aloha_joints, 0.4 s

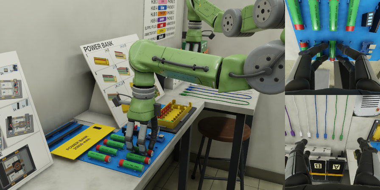R joints 52 -24 86 44 129 135 -12, 328 -514 144, 0 0 -100, 0 100 0, 126, tips 18 -74 147, 18 74 147, -18 74 147, -18 -75 146. L joints -16 -49 75 67 143 113 -117, 353 118 23, 0 0 -100, -11 -99 0, 23, tips 19 19 147, 18 -20 147, -18 -19 146, -18 19 146. Torso joints 762. Base. Camera 127 829 420, 29 -90 -31, -95 -32 3
[-0.283, -0.858, 1.301, 1.167, 2.495, 1.971, -2.044, 0.18, 0.019, 0.019, 0.147, 0.018, -0.020, 0.147, -0.018, -0.019, 0.146, -0.018, 0.019, 0.146, 0.907, -0.418, 1.502, 0.776, 2.260, 2.358, -0.212, 1.00, 0.018, -0.074, 0.147, 0.018, 0.074, 0.147, -0.018, 0.074, 0.147, -0.018, -0.075, 0.146, 0.762, 0.000, 0.000, 0.000]

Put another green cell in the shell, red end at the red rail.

[-0.279, -0.845, 1.284, 1.160, 2.512, 1.952, -2.039, 0.17, 0.019, 0.018, 0.147, 0.018, -0.018, 0.147, -0.018, -0.018, 0.146, -0.018, 0.019, 0.146, 0.907, -0.418, 1.501, 0.775, 2.260, 2.358, -0.213, 1.00, 0.018, -0.074, 0.147, 0.018, 0.074, 0.147, -0.018, 0.074, 0.147, -0.018, -0.074, 0.146, 0.762, 0.000, 0.000, 0.000]
